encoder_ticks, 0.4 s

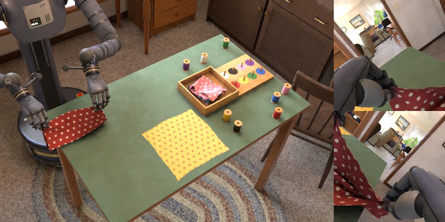R joints 51 58 -59 115 19 -52 60, 601 -224 90, 46 6 -88, 88 12 47, 0, tips 12 42 124, 17 51 126, 4 51 125, -13 47 122, -28 49 109. L joints 53 9 -46 90 10 -68 43, 669 -22 131, 41 -18 -89, -89 15 -44, 0, tips 15 -44 124, 22 -52 126, 3 -48 126, -13 -47 122, -28 -49 109. Torso joints 640. Base. Camera 1648 -442 1310, -51 42 -75, 59 80 4
2625,2703,1373,3360,2261,1454,2734,0,12,42,124,17,51,126,4,51,125,-13,47,122,-28,49,109,2647,2150,1522,3073,2159,1279,2541,0,15,-44,124,22,-52,126,3,-48,126,-13,-47,122,-28,-49,109,640,0,0,2048

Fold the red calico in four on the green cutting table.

2596,2723,1375,3373,2237,1473,2752,0,17,65,114,19,37,120,5,44,122,-13,48,122,-28,49,109,2606,2151,1503,3103,2109,1276,2567,0,17,-65,114,20,-37,120,5,-40,122,-13,-48,122,-28,-49,109,640,0,0,2048
